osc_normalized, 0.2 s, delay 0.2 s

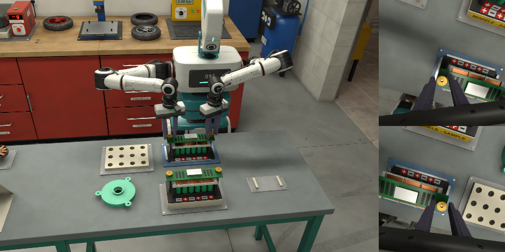R 344 -213 119, 0 0 -100, 15 -99 0, 35. L 344 -15 117, 0 0 -100, 44 -90 0, 34. Base. Camera 1621 -345 1094, -80 14 -58, 14 99 4

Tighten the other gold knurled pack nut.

[0.000, 0.000, 0.000, 0.000, 0.002, 0.471, 0.46, 0.000, 0.002, -0.001, 0.003, 0.000, 0.458, 0.46, 0.000, 0.000, 0.000]
